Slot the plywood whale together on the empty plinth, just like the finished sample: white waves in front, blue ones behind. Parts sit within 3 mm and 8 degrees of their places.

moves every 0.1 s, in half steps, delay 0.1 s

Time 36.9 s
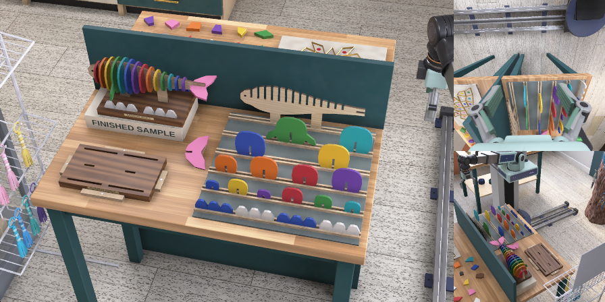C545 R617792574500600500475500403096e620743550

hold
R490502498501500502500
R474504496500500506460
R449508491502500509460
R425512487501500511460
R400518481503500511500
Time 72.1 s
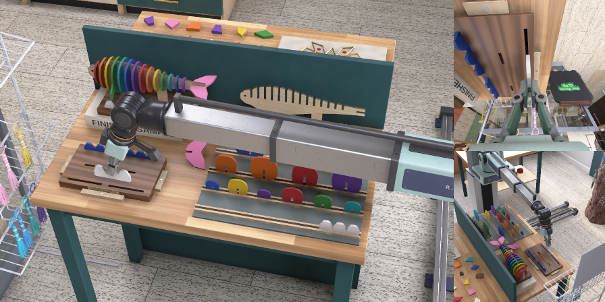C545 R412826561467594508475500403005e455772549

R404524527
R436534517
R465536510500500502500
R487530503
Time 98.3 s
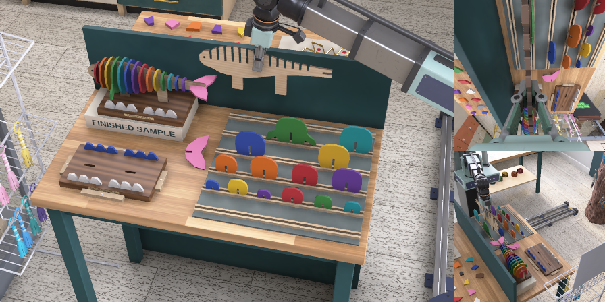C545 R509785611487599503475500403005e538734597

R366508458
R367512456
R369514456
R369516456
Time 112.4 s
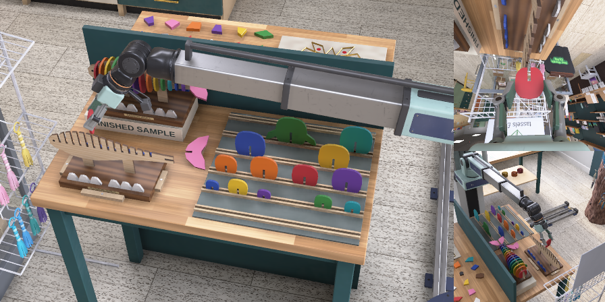C545 R401798580440580503495500400052e460754573

R383518528502530500500
R407536524502522500500
R443544514
R473544510
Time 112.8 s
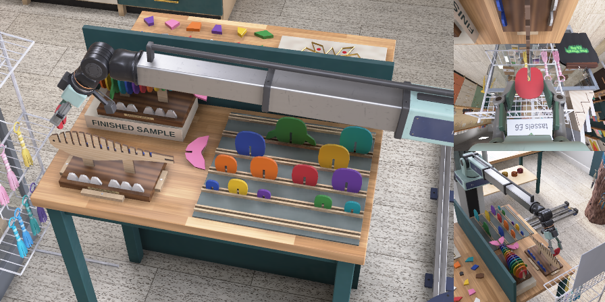C545 R383798585442580513479500402052e439755572

R491532502
R500518500
R500508500
hold
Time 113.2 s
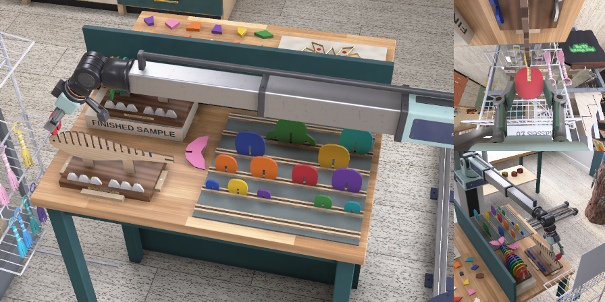C545 R378805587442580515475500403052e435761573

hold
hold
R500506500498502500500
R500514500
R500522500
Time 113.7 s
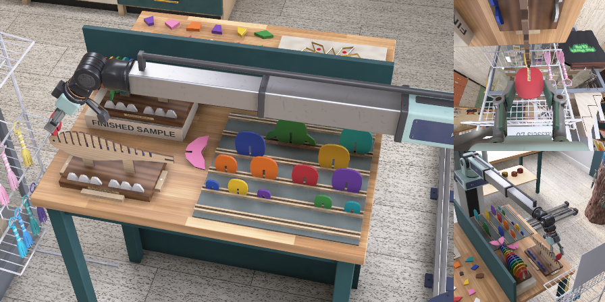C545 R378806587442580515475500403052e435761573

R500528500498500500500
R500530500
R500532500
R500534500
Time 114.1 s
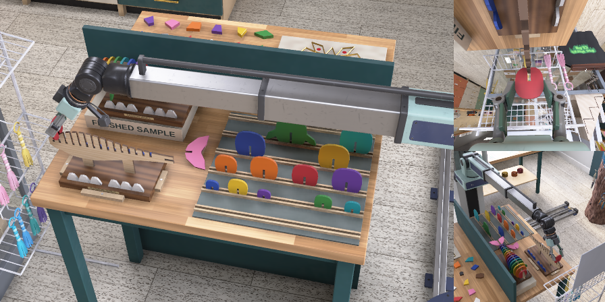C545 R378810587442580515474499403052e435764573

R500534500
R500530500
R500524500
R496518501
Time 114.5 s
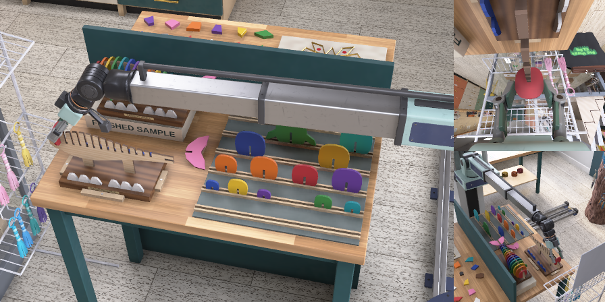C545 R378815587442580515474499403052e435769573

R491514502
R498510501
R507508498
R511508497
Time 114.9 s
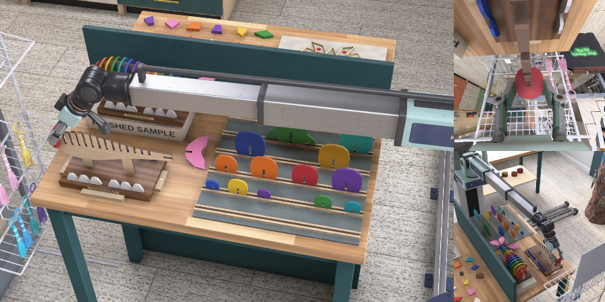C545 R377817587442580515474499403052e434771573

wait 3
R504502499
hold
R502508499
R500518500
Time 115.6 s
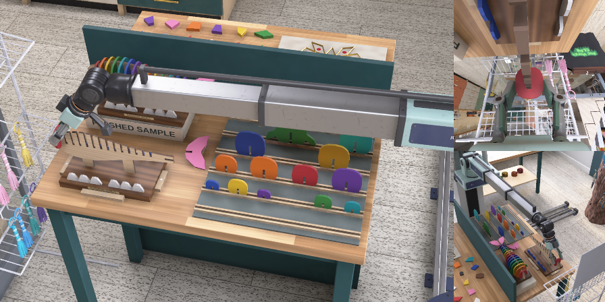C545 R378817587442580515474499403052e436772573

R500526500
R500530500
R500526500
R500522500
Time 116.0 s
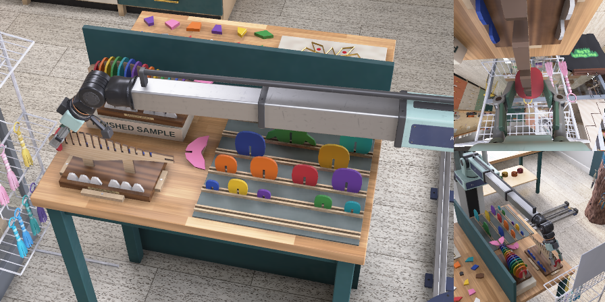C545 R378820587442580515474499403052e435774573

hold
hold
hold
R500500500500500500500
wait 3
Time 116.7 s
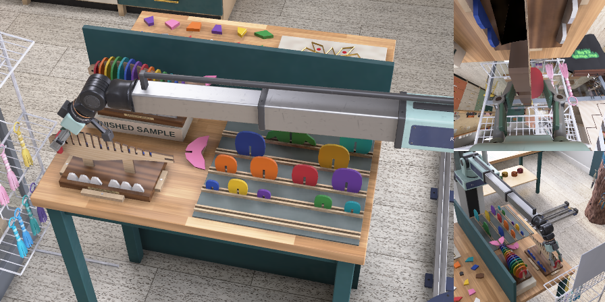C545 R378822587442580515474499403052e435776573

R500502500500500500514
hold
hold
hold
hold
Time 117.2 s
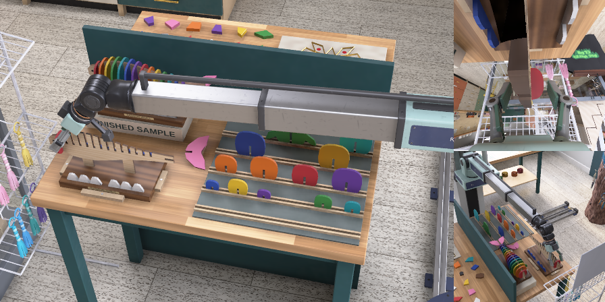C545 R378823587442580515474499403066e435776573

hold
R500486500
R502470500500502500500
R511444499500510500500
R528428497500520498520
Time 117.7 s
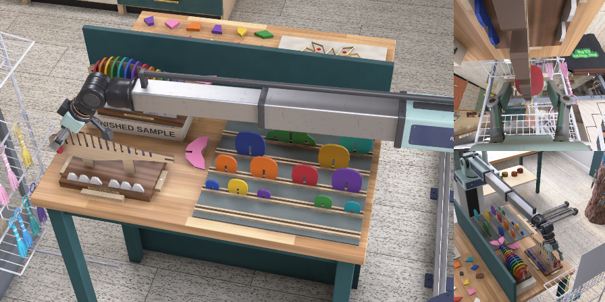C545 R378820587442580515474499403066e435775573

R562428491500532498500
R598444488499540498500
R624468484498546500500
R634486483500546500500
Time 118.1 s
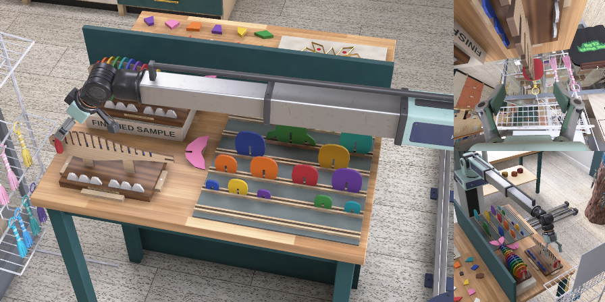C545 R389809585446581525457499410086e442765568

R639500482500546498500
R638504484500546498500
R638506484499548498500
R639508482499548498500
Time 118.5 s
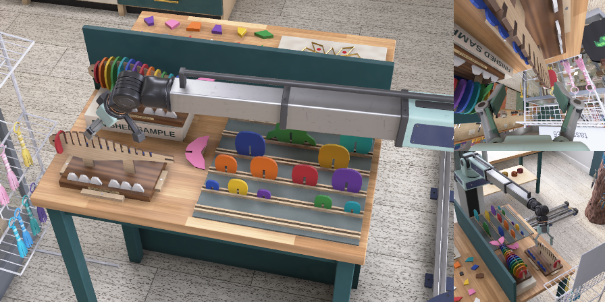C545 R411809583455581537435499424086e460763558

R639508482500548498500
R639508482500546498500
R639508482500546498500
R639508482498546500500
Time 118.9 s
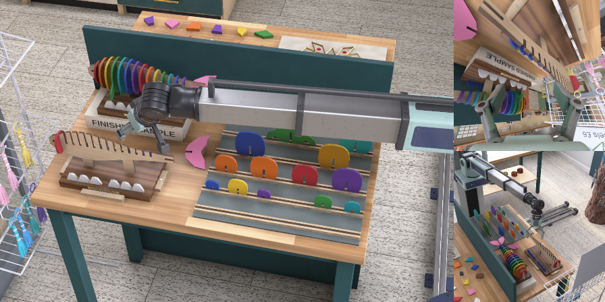C545 R434810579467581548417499444086e476764550

R639508482498548500500
R639506482498548500500
R639506482499548498500
R639506480499546498500
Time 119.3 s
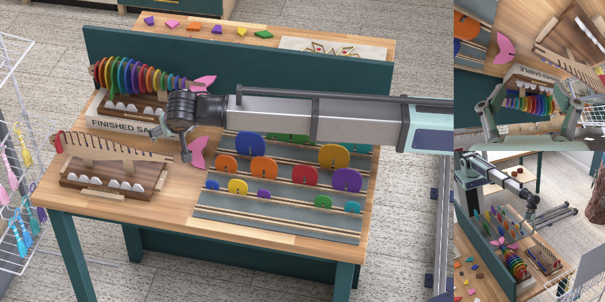C545 R457811576481582554405499468086e491765543

R639508480499546498500
R639508480499546498500
R639508480499546498500
R639508480498546500500
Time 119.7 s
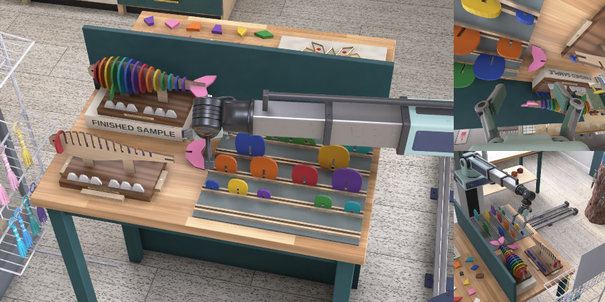C545 R480812573496582556400499493086e506766539

R639508480498544500500
R637512481498540500500
R620524483499530498500
R599534486500522498500
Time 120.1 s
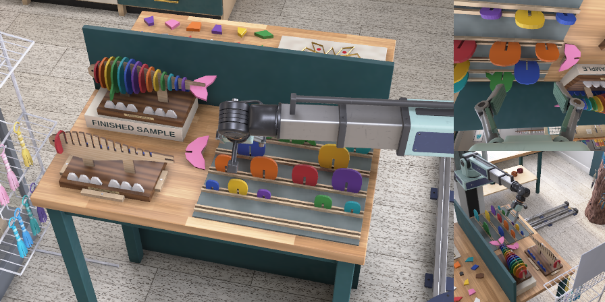C545 R500813570508583555401499515086e521767536

R564540492
R534538496500506500500
R513530499
R502520500
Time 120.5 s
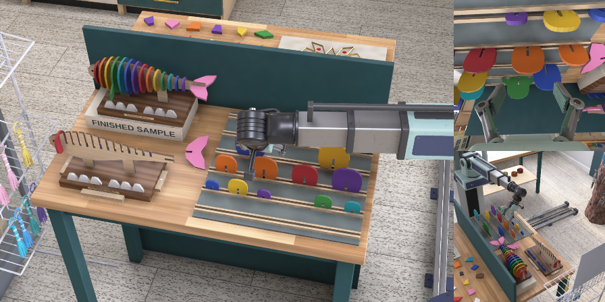C545 R514820568514583554403500525086e531772535

R500510500
hold
hold
hold
R500516500
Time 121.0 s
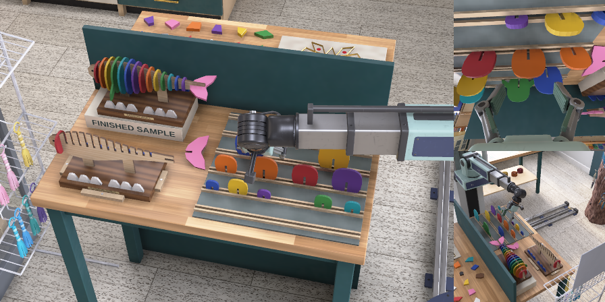C545 R514822568514583554403500525086e531774535

R500532500
R500548500
R500554500
R500556500
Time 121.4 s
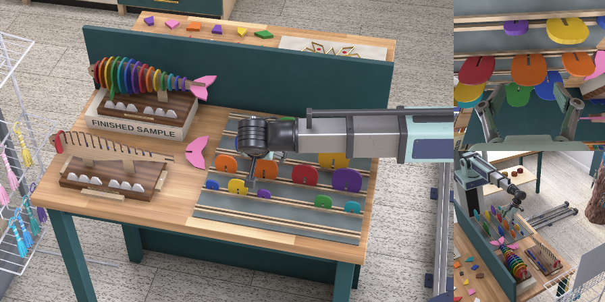C545 R514827568514583554403500525086e531777535

R500556500
R500546500
R500536500
R500522500
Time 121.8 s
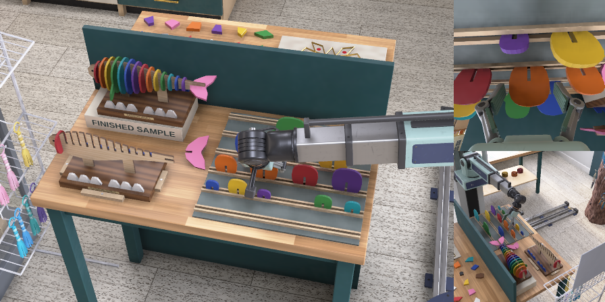C545 R514835568514583554403500525086e531785535

hold
hold
R500500500500500500460
R500500500500500500460
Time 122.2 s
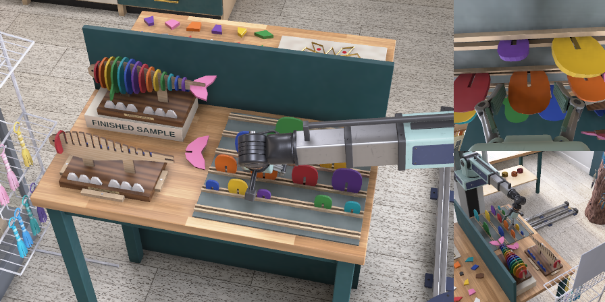C545 R514838568514583554403500525086e531787535

R500500500500500500460
hold
R500500500500500500460
R500500500500500500490
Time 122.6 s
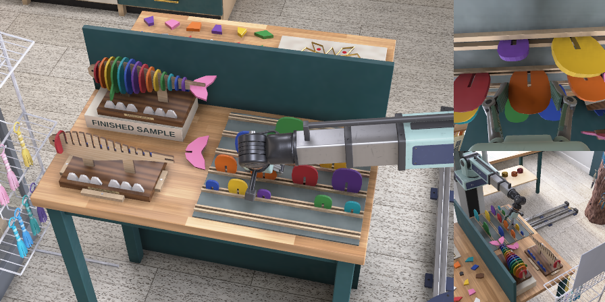C545 R514838568513583554403500525073e531787535

R500500500500500500490
R500500500500500500490
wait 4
R500484500
R498466500
R487440503500490500500
R470420505500480500500
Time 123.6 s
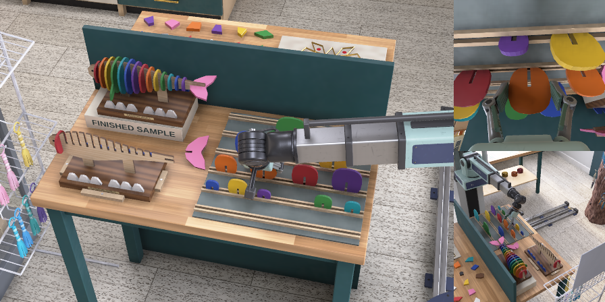C545 R514835568513583554403500525073e531786535

R442410508500468500500
R415412511500460500500
R393424516500456500500
R380436517502454500500
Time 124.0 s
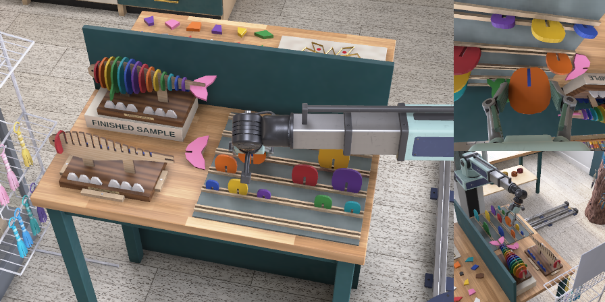C545 R504821569504583555400500507073e528774535

R371448519502452500500
R368458518502452500500
R366464517502452500500
R364470517500452502500
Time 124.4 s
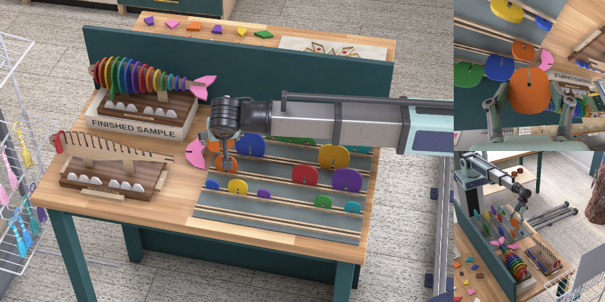C545 R483812572489583555402500480073e516766538

R364474517500452502500
R363476519500454502500
R363478519500454502500
R363478519500454502500
